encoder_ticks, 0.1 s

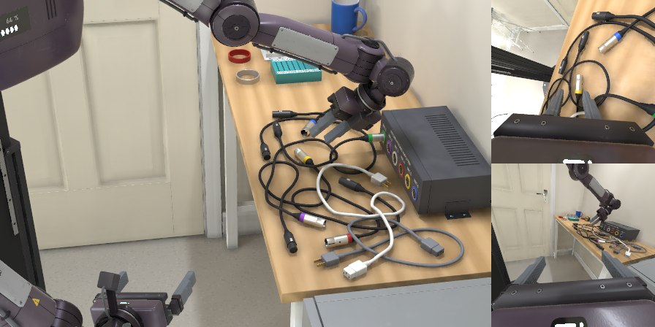R joints 60 33 -119 64 10 69 -144, 411 -43 110, -34 93 -15, 91 36 22, 110. L joints 37 33 32 23 -29 -113 -49, 359 548 77, -62 -27 -74, 36 73 -58, 36. Torso joints 835. Camera 1126 -755 992, -50 67 -55, 80 60 0
2729,2428,690,2779,2166,2838,411,110,2469,2425,2407,2307,1715,758,1494,36,835

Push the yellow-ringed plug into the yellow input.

2729,2428,691,2779,2166,2839,411,110,2470,2424,2406,2306,1715,760,1493,36,835
